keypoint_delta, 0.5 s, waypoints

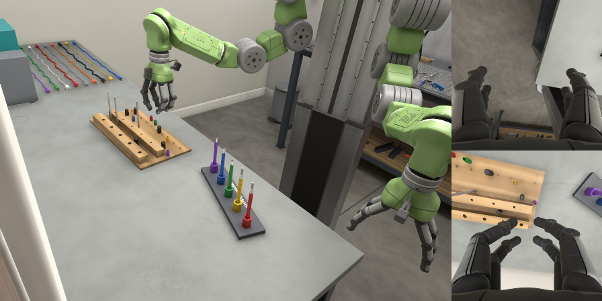R -182 478 975, -4 100 -6, 80 0 -60, 26, tips 19 -22 147, 18 20 147, -18 19 147, -18 -18 147. L 378 494 469, 0 100 0, -76 0 65, 126, tips 18 74 147, 18 -74 147, -18 -74 147, -18 74 147. Base. Camera 670, 4 54 84, 100 -8 0

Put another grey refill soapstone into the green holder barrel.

R445512610462489481427490474t500504500i500498499m500499500r500500500 L500500500 B500500500
